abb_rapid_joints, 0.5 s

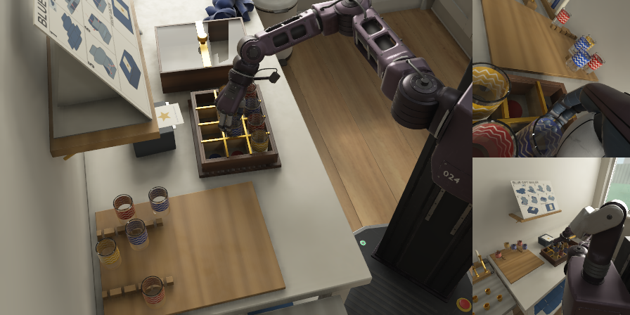R joints 88 130 -104 96 119 -48 -52, 183 -565 75, 1 0 -100, 100 5 1, 38, tips 13 12 104, 20 63 105, 6 62 105, -8 36 47, -18 35 42. Torso joints 592. Base. Camera 900 -5 1102, -49 -37 -79, -61 79 0
MoveAbsJ [88.3,130.0,-103.6,96.2,119.0,-47.6,-51.6], vmax, fine, tool0;
g_MoveTo 37.7;
Set_thumb [12.6,12.4,104.3];
Set_index [20.1,62.9,105.5];
Set_middle [5.6,62.4,105.5];
Set_ring [-8.4,35.9,46.7];
Set_little [-18.3,35.4,42.4];
Set_torso [591.6];
Set_base [0.0,0.0,0.0];

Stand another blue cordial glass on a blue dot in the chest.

MoveAbsJ [88.5,129.9,-104.0,96.1,119.0,-47.4,-51.8], vmax, fine, tool0;
g_MoveTo 45.1;
Set_thumb [13.0,7.6,104.3];
Set_index [20.0,67.4,105.3];
Set_middle [5.6,66.9,105.4];
Set_ring [-8.9,35.3,47.3];
Set_little [-18.0,35.4,42.4];
Set_base [0.0,-0.1,0.0];
